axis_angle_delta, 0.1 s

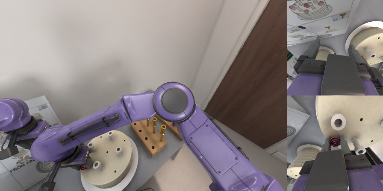R 308 195 115, 0 0 -100, -10 -99 0, 33. L 400 339 172, 0 0 -100, 0 -100 0, 94. Base. Camera 134 -18 592, 76 -17 -63, -21 -98 0

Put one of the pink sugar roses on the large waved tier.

right position: 0.0 0.0 -0.2; gripper: 3.1
left position: 0.0 0.0 0.0
base: 0.0 0.0 0.0
